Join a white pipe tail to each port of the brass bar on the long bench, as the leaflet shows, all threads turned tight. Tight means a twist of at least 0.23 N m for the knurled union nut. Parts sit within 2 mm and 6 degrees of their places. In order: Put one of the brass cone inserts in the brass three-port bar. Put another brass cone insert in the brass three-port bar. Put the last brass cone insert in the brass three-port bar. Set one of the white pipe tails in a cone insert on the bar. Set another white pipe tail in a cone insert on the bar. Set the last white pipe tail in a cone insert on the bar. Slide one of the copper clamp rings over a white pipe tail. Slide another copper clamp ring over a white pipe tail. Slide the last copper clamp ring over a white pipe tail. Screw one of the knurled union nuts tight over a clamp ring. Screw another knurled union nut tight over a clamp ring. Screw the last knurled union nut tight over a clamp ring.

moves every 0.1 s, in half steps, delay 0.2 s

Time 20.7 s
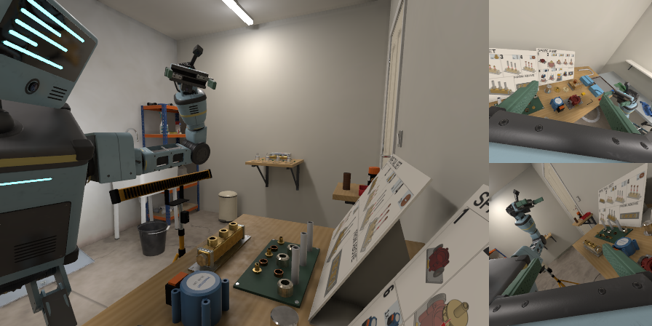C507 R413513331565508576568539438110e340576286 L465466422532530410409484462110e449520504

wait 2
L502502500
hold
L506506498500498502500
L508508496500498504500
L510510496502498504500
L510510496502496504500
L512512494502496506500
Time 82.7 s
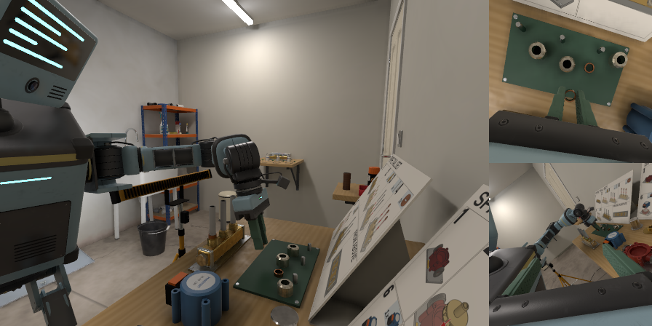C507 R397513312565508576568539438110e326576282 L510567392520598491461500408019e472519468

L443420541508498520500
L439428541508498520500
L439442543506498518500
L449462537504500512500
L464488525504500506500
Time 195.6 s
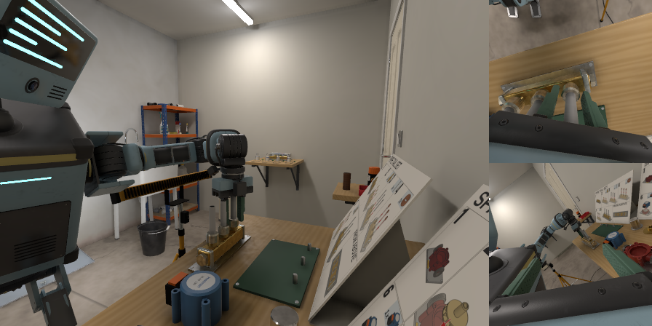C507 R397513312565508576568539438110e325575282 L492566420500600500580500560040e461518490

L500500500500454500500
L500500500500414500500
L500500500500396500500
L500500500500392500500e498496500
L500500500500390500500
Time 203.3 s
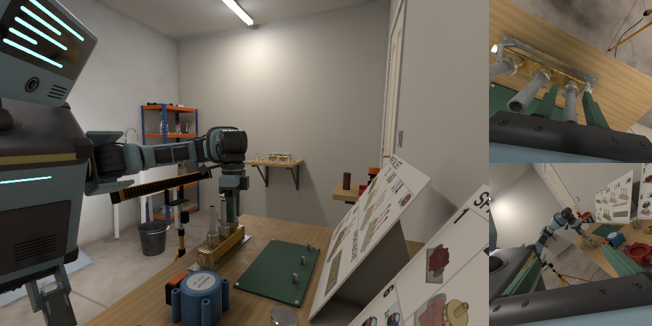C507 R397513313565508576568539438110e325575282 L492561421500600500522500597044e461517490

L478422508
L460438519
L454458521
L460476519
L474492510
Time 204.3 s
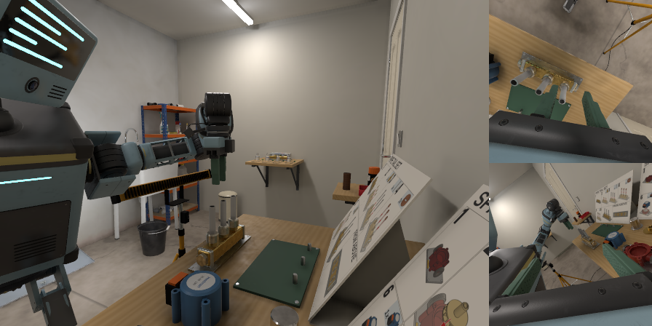C507 R397513312565508576568539438110e325575282 L482537425500600500522500597044e459513492

hold
hold
hold
hold
hold
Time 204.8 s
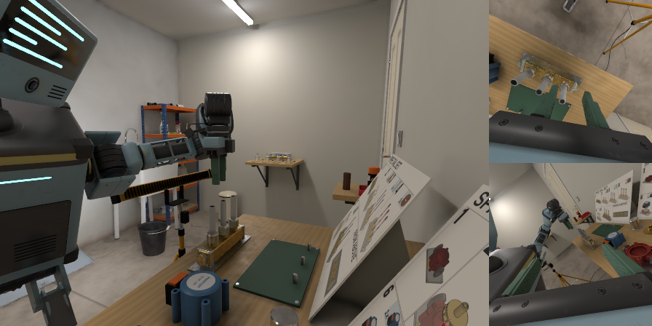C507 R397513312565508576568539438110e325575282 L482537425500600500522500597044e459513492

hold
hold
hold
hold
hold
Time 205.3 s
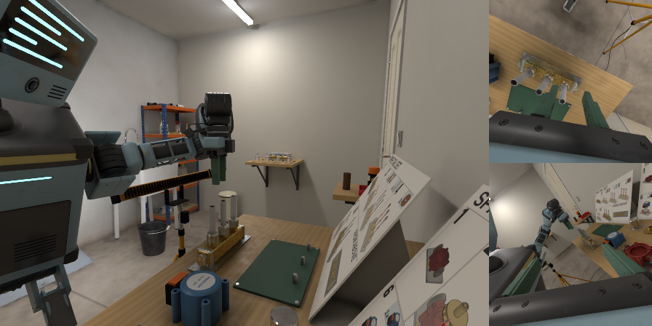C507 R397513312565508576568539438110e325575282 L482537425500600500522500597044e459513492

done
